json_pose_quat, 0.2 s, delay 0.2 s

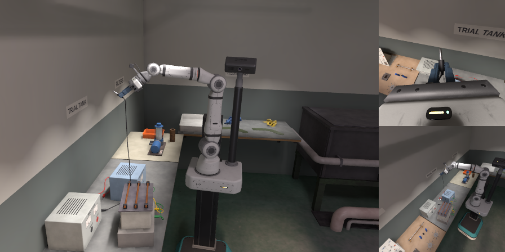R 254 -483 713, 35 -71 -62, -90 -44 0, 13. Base. Camera 1695 119 1048, -94 -14 -31, -16 99 4
{"arm": {"position": [0.254, -0.483, 0.713], "rotation": [0.232, 0.763, -0.475, 0.371], "gripper": 0.013}, "base": [0.000, 0.000, 0.000]}

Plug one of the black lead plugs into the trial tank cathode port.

{"arm": {"position": [0.255, -0.483, 0.714], "gripper": 0.000}}
